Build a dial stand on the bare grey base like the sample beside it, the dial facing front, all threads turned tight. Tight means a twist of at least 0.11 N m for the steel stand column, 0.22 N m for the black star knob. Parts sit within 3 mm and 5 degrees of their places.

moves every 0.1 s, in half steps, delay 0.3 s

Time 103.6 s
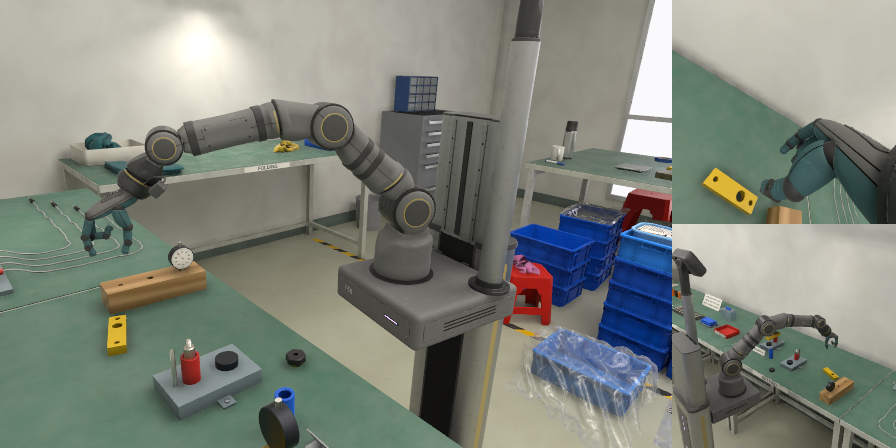C519 R400584452500600498405499468026t513513604i513566605m506537562e497530490

hold
hold
R500528498504500502500t500499500i500501500
R502558496508500503500t500495500i500505500
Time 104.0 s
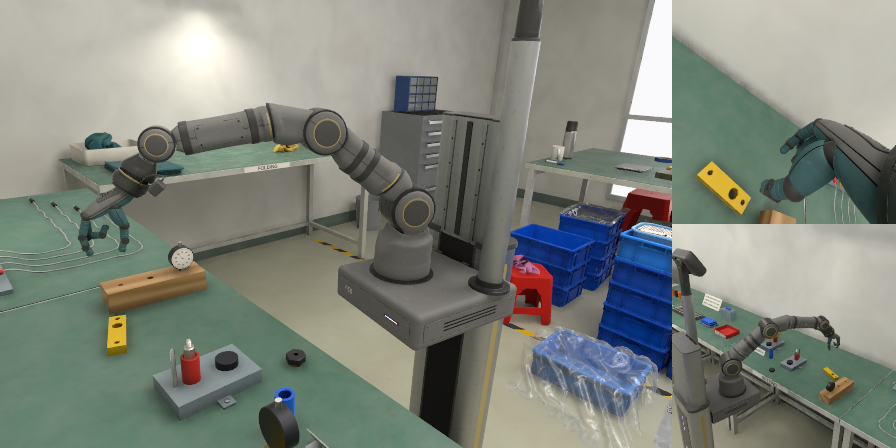C519 R398584454500600500408500460026t513513604i513566605m506537562e495532491

R503594492513500506500
R505614489517502506500
R505620491517502508500i500501500
R505616489517500508500
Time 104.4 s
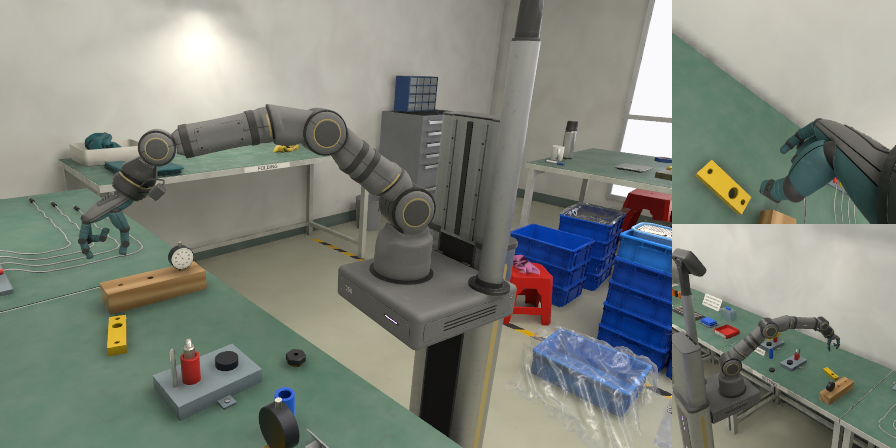C519 R398587454499600501408500460028t512511604i513568605m506537562e495532491

R503600492515500508500
R503582492513500506500
R502554496
hold
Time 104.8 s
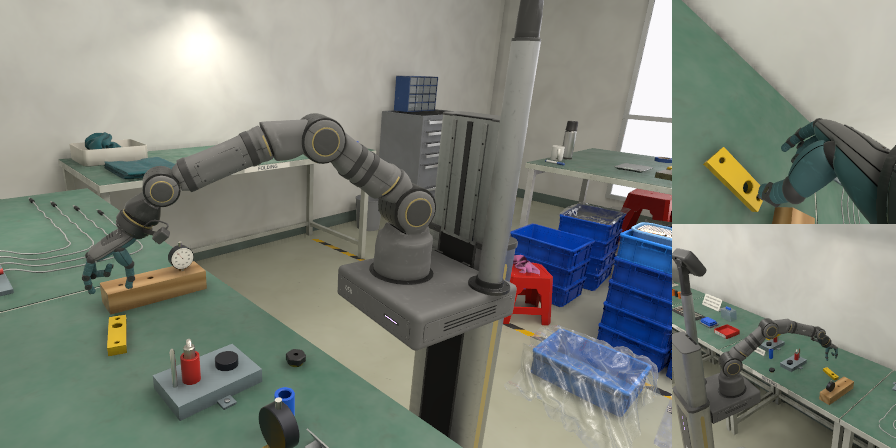C519 R398605452496599510408500461033t512508604i513571605m506537562e494535485

hold
hold
R500500500
hold
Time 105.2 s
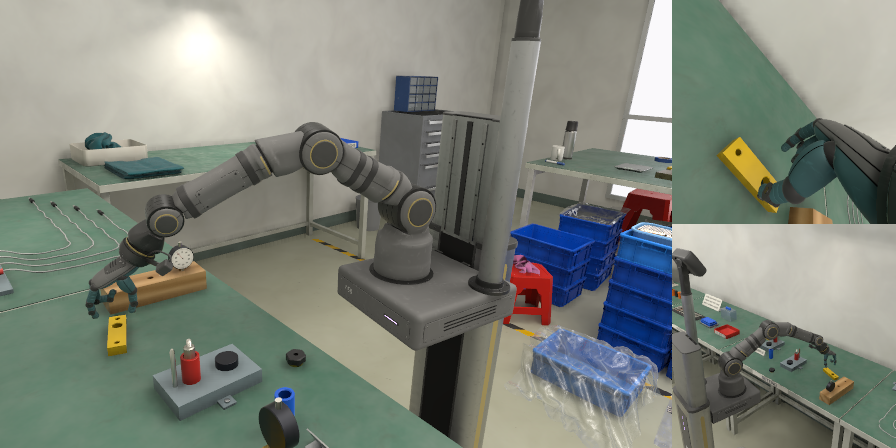C519 R399616451493598516408500461034t512508604i513571605m506537562e493539481

R500510502t500506500i500495500
R497528506500498500500
R497546508i500495500
R497558510t500504500i500496500
R497556510t500501500i500499500
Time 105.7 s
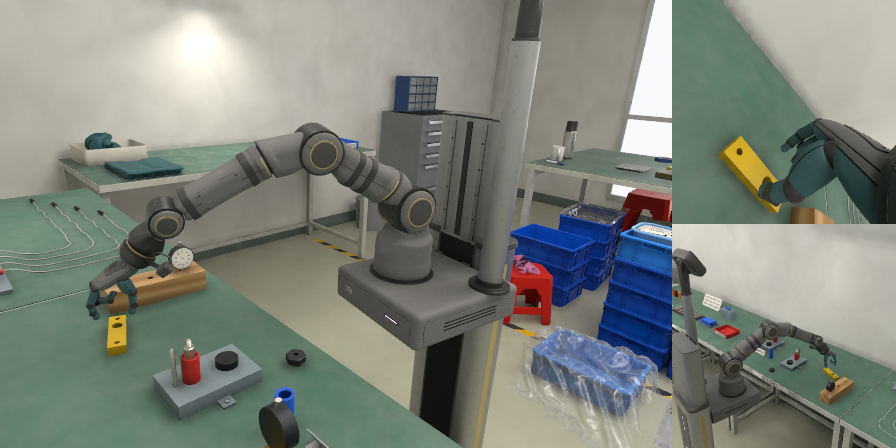C519 R399616451493598516408500461030t513510604i513568605m506537562e493539481

R497550510
R497536508t500499500
hold
hold
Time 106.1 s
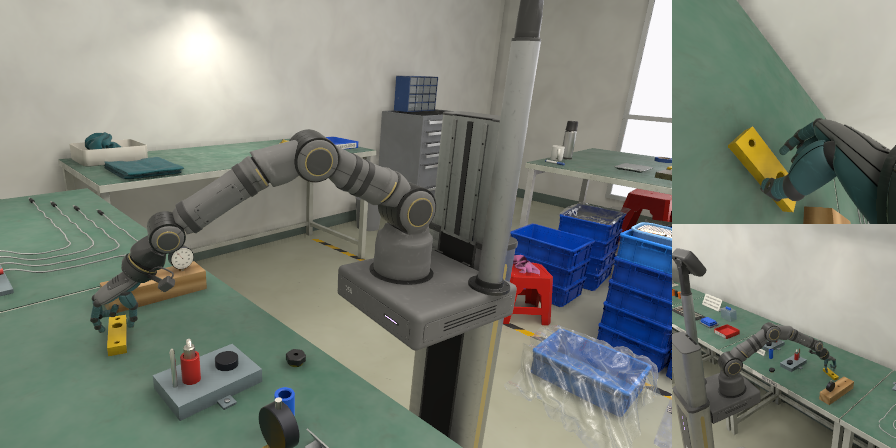C519 R398625453493598516408500460024t513514604i513565605m506537562e491543481

hold
hold
Rt500503500i500497500
Rt500505500i500495500
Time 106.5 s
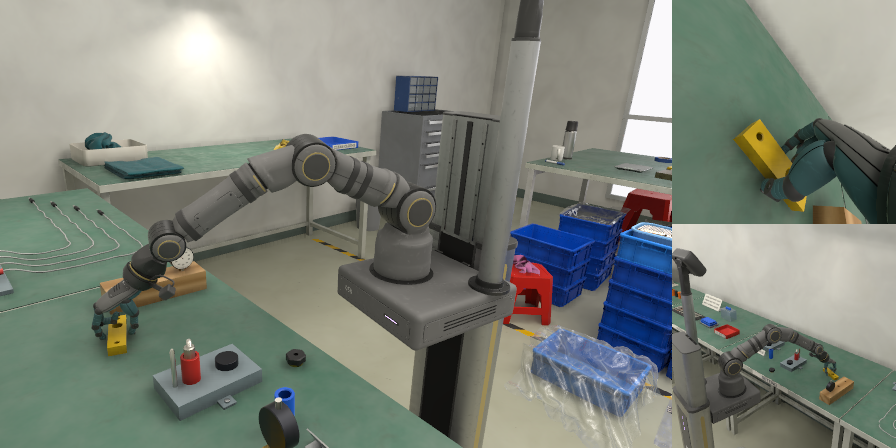C519 R398628453493598516408500460025t513513604i513565605m506537562e490545481

Ri500495500
Rt500504500i500495500
Rt500504500i500495500
Ri500496499
Rt501511498i501489497m500500498
Rt501518495i502482494m500500497
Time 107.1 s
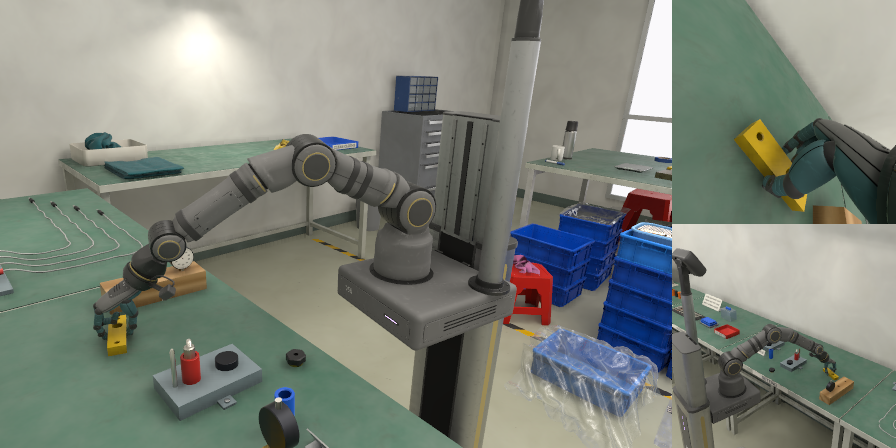C519 R398628453493598516408500460018t513518605i513560606m506537562e490545481

R500496500t502520494i503481494
R504474497500498500500t502521494i503480494m500500497
R511450493500492500500
R522440487500478500500m500500497
R533442482500464500500
R539454477500454500500
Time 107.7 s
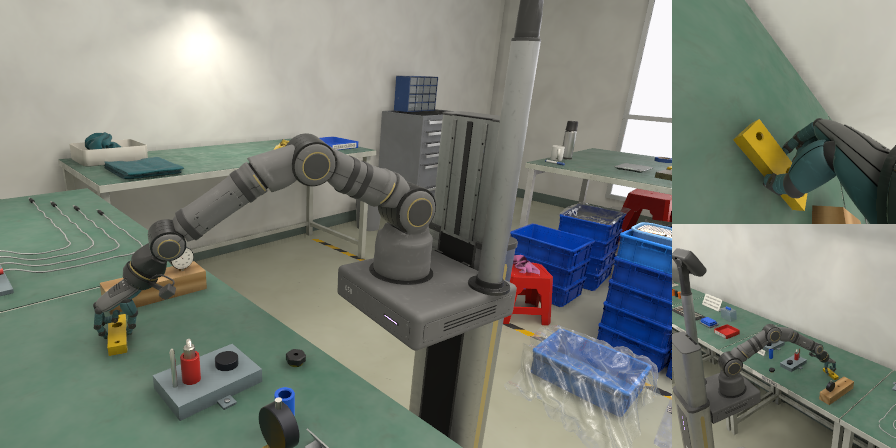C519 R398627453493598516408500460016t513520604i513558605m506537558e490545481

R544458471498448500500m500500498
R548462470498446500500
R548462468498446500500
R548462468500446500500m500501498
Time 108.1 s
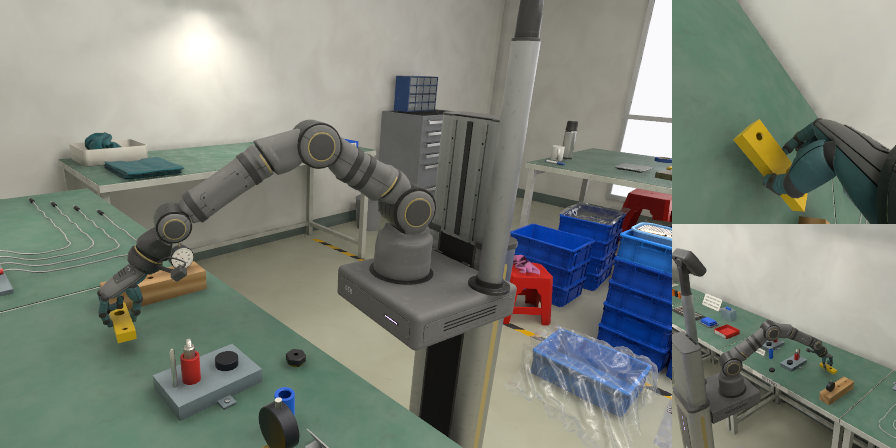C519 R403619450490598515417500444016t513519604i513558605m506537556e492538486

R548464468500446500500
R550464470500446500500
R550466470500446500500
R550468470500446498500
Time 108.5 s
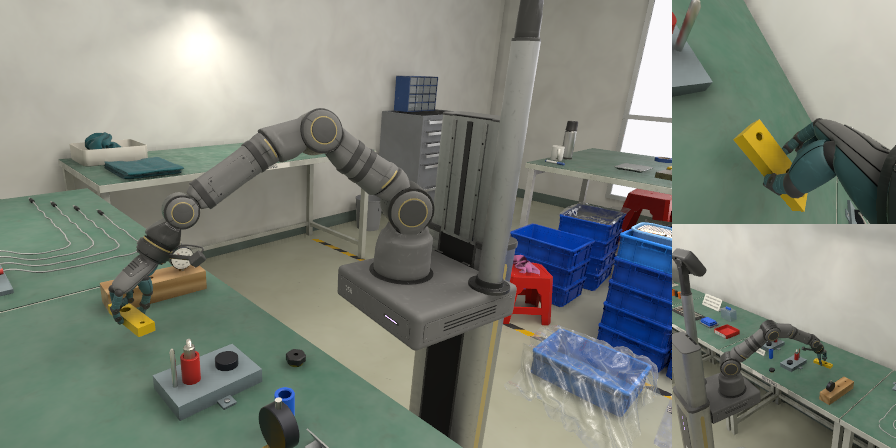C519 R410613445486598511437500423016t513519604i513558605m506537554e493533496

R548470470498448498500
R548472470498448498500
R548472470498448500500
R550472468500446500500
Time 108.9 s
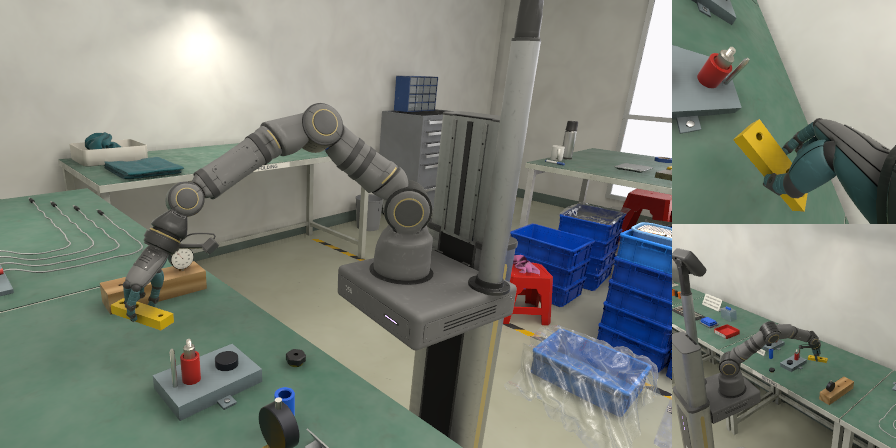C519 R418608440484598507462500408016t513519604i513558605m506538553e493532503

R553474466500446500500
R555476467500446500500
R555476465500446500500
R555478467500446498500
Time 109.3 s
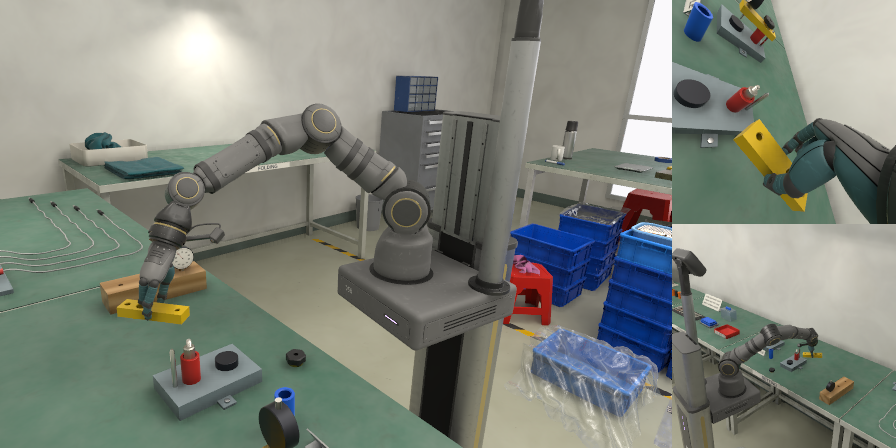C519 R426604435483598502489500401016t513519604i513558605m506538553e492533507

R553480464500446498500
R553480466500446498500
R553482464500448500500
R555482465500448500500
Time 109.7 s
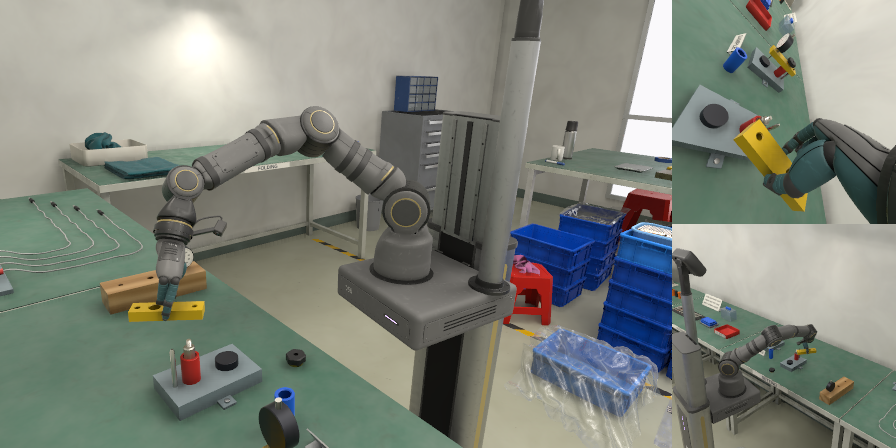C519 R434601429483598497519500402016t513519604i513558605m506538553e491535507

R553484466500448500500
R552488468500448500500
R546494472500452498500
R535512478500466498500
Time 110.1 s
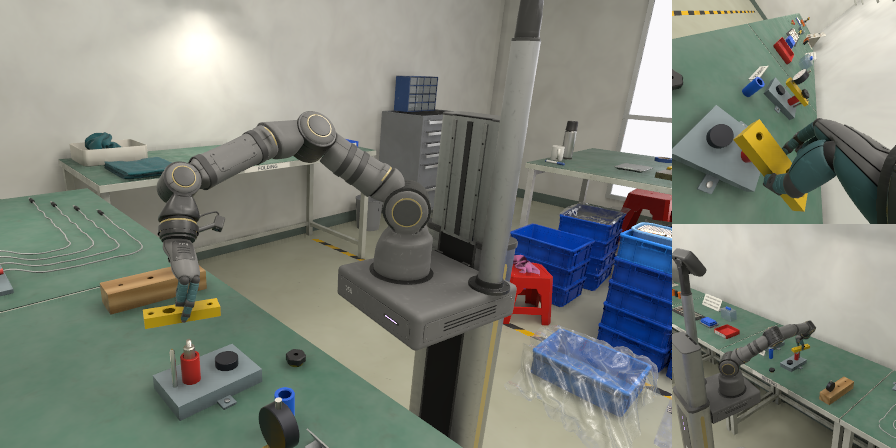C519 R443598424484598492546500411016t513519604i513558605m506538553e489537505

R520528486500480500500
R509528495500492500500
hold
hold
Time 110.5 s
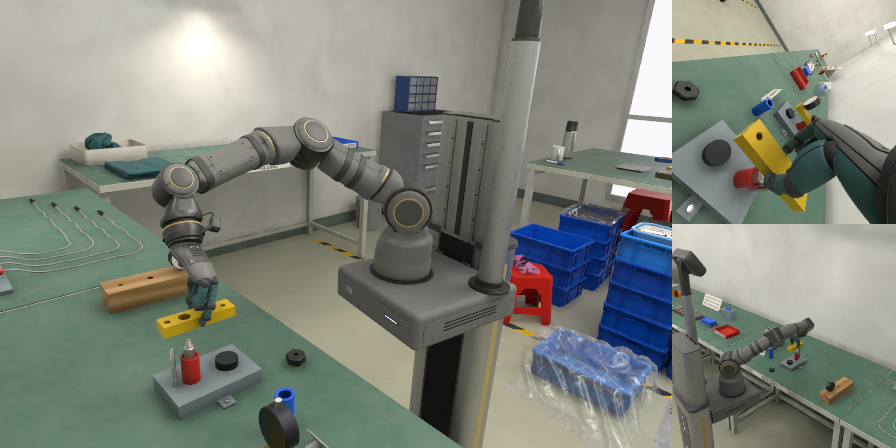C519 R450598419487599489566500425016t513519604i513558605m506538553e487540501

hold
hold
R500500502
R500502502
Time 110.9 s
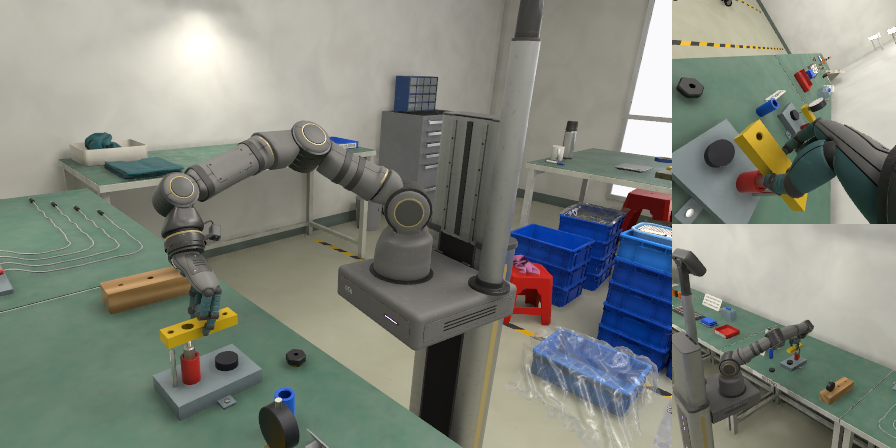C519 R450601419487599489567500426016t513519604i513558605m506538553e486542500

R498504504
R498508504
R498510504
R500512502
R500512502
R500512500
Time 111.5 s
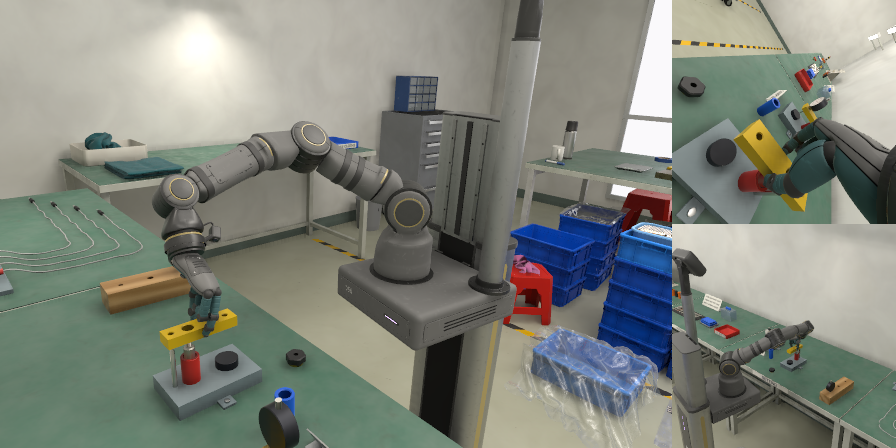C519 R450602419487599489567500426016t513519604i513558605m506538553e486542500

R500512500
R500512500
R500512500
R500512502
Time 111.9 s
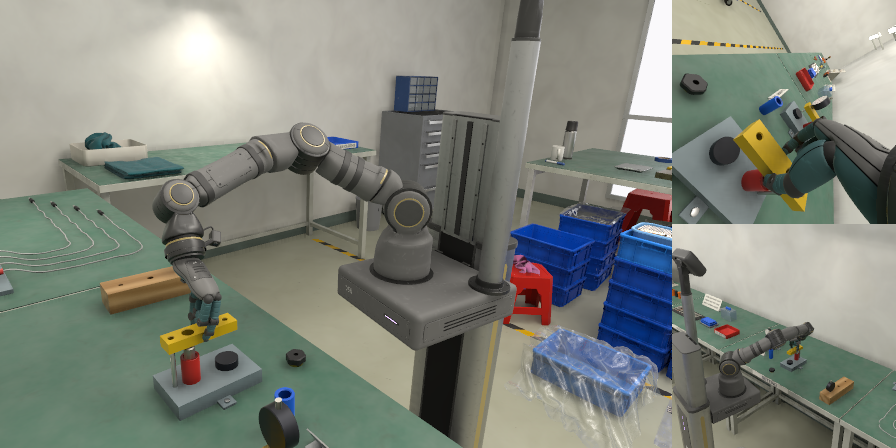C519 R450604419487599489567500426016t513519604i513558605m506538553e486543500

R500514502
R500514502
R500514502
R500512500
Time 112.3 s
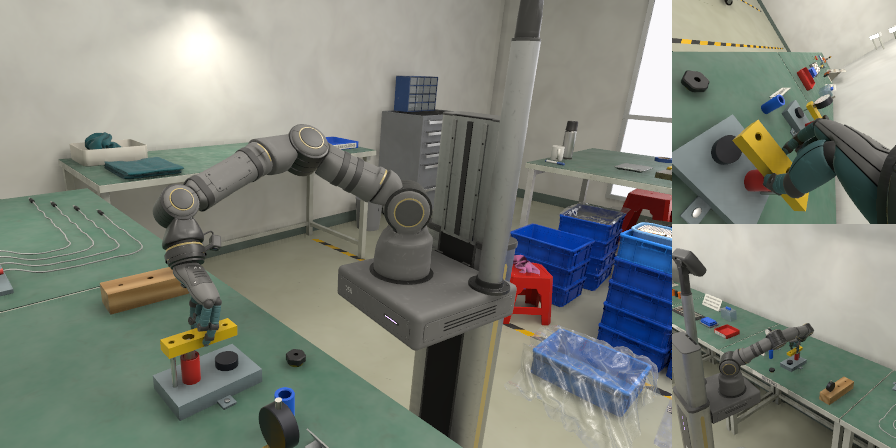C519 R450607419487599489567500426016t513519604i513558605m506538553e485544500

R500512500
R500510500
R500510502
hold
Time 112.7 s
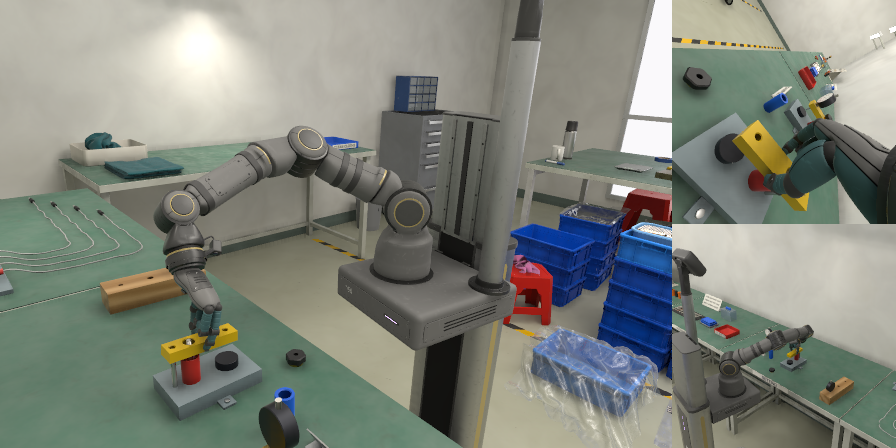C519 R450609419487599489567500426016t513520604i513558605m506538553e485544500

hold
hold
Rt501515496i502484496
Rt500505499i500495499
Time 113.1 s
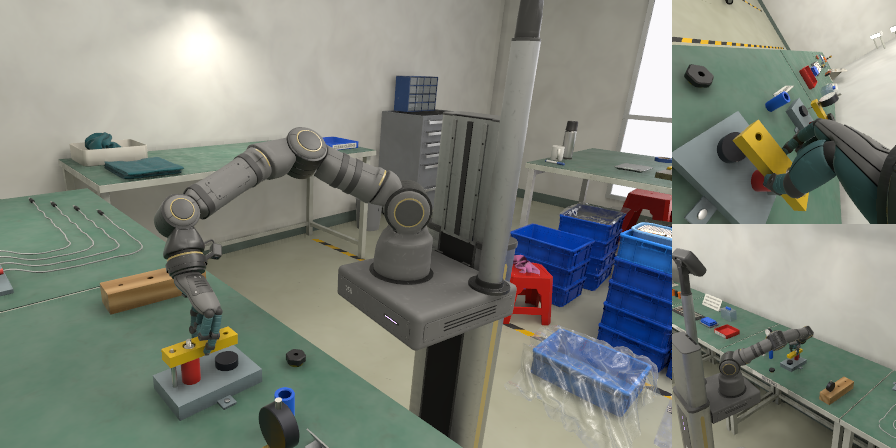C519 R450611419487599489567500426016t513520604i513558605m506538553e485545500

R500498500t500499500i500501500
Rt500499500i500501500
Rt500498500i500501500
Rt500498500i500502500
Rt500495500i500505500m500500501
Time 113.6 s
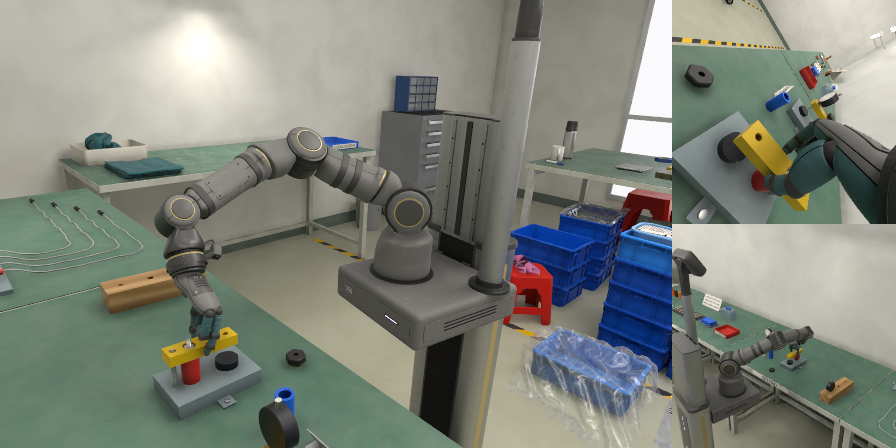C519 R450611419487599489567500426018t512519604i512560605m506538553e485545500

Rt500494500i500506500m500499505
Rm500498506
Rm500499506
Rt501501500i501500500m500500505
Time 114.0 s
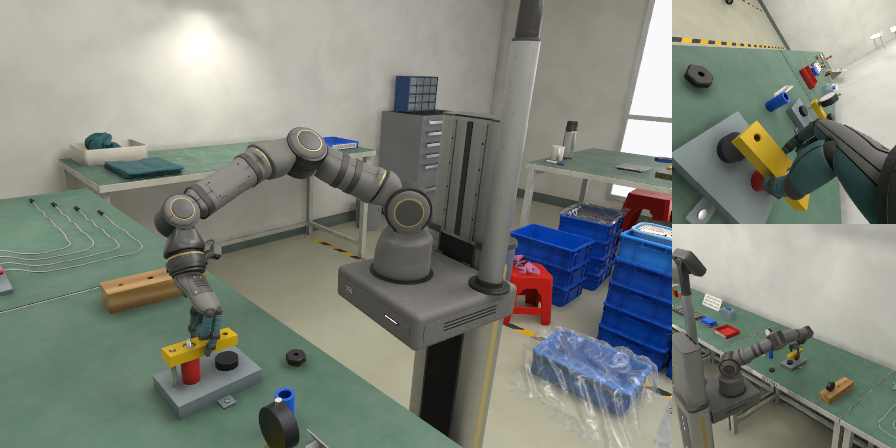C519 R450610419487599489567500426022t512516604i512563606m506538553e485545500

R502482502t501496500i500505500
R505456507t501494500i500507500
R526442517500496498500t500494500
R554444531504490497500
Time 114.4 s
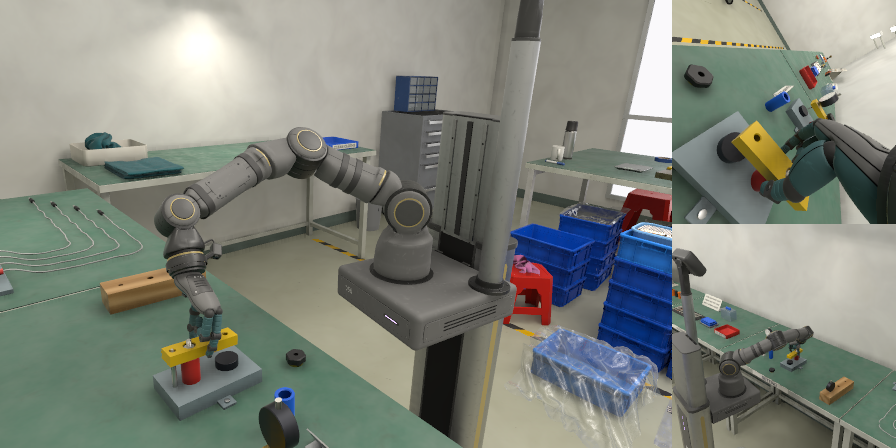C519 R450610419487599489567500426028t512511604i513567606m506536560e485545500

R585468545507484493500
R606498554509480491500e530458552
R614526557509478489500
R614544557511476489500
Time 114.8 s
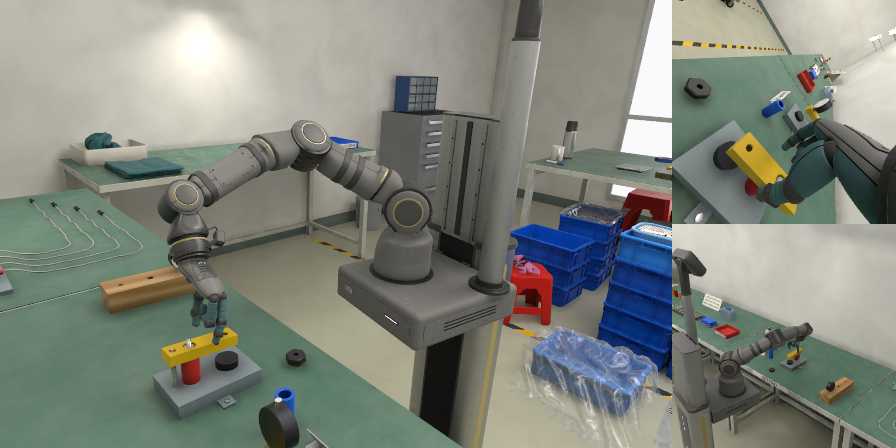C519 R453604421488599489568500427037t513506605i513573606m506537562e487540503

R604550552511476489500
R595550546511478489500
R580546540511480491500
R568542535509484491500
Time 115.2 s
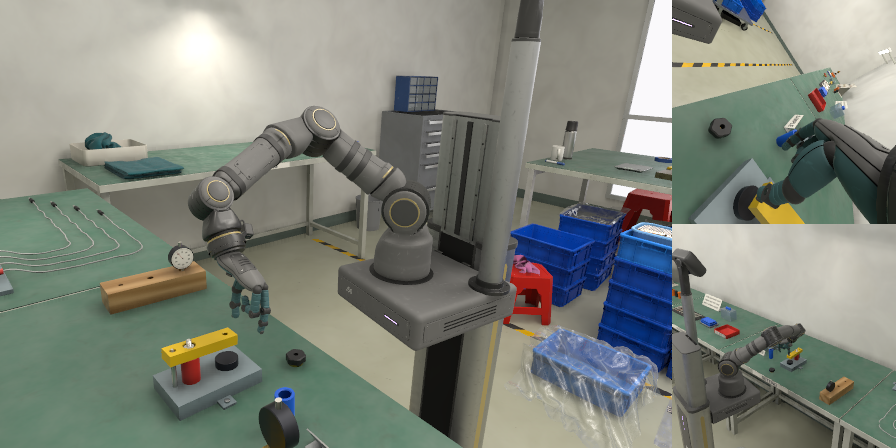C519 R470605429493599493576500435037t513506605i513573606m506537562e491534510

R549532524507488495500
hold
R511508505
hold
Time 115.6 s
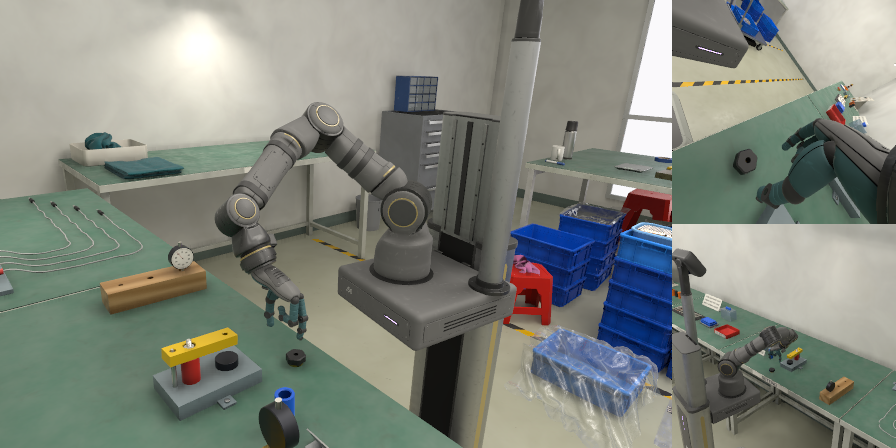C519 R484613436498600498583500444037t513505605i513573606m506537562e493533513

hold
R500502500t500501500
R498516500500502498500t500505500i500496500
R498534500502504498500
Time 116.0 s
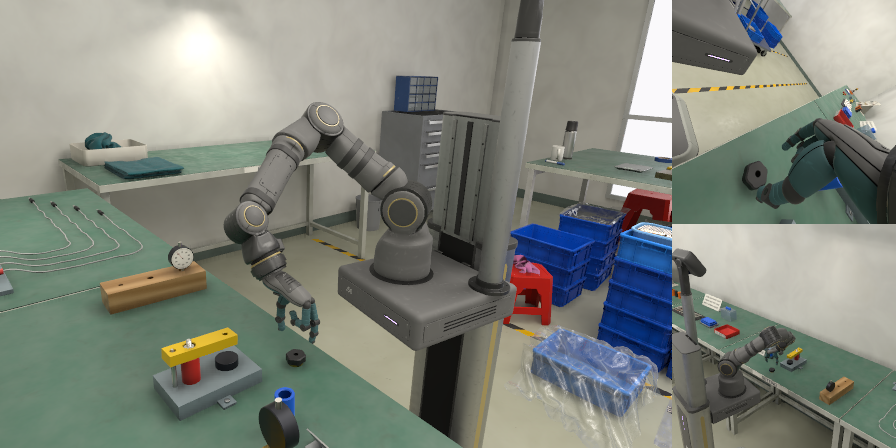C519 R488615438500600500584500446037t513505605i513573606m506537562e493533513

R498550502i500496500
R500558502
R500554500t501509499i501492499m500500499
R500544500t500502500i500497500m499500500
Rt500499500i500501500
